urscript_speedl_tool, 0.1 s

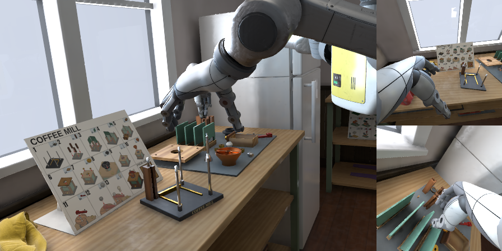R 43 314 1577, 0 100 -1, 28 1 96, 39, tips 14 23 134, 25 78 136, 7 78 135, -11 44 71. L 23 131 603, 8 86 51, 94 10 -32, 104, tips 9 10 133, 25 -112 135, 6 -113 135, -11 -113 131. Base. Camera 473, -2 23 97, 100 8 0

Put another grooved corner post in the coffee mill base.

speedl(in_tool([0.004, 0.243, 0.015, -0.03, -0.01, 0.38]), a=5) # right
rq_move(159) # right
set_thumb([0.000, 0.000, 0.000]) # right
set_index([0.000, 0.000, 0.000]) # right
set_middle([0.000, 0.000, 0.000]) # right
set_ring([0.000, 0.000, 0.000]) # right
speedl(in_tool([0.003, -0.001, 0.001, 0.00, 0.00, 0.00]), a=5) # left
rq_move(0) # left
set_thumb([0.000, 0.000, 0.000]) # left
set_index([0.000, 0.000, 0.000]) # left
set_middle([0.000, 0.000, 0.000]) # left
set_ring([0.000, 0.000, 0.000]) # left
set_base([0.000, 0.000, 0.00])
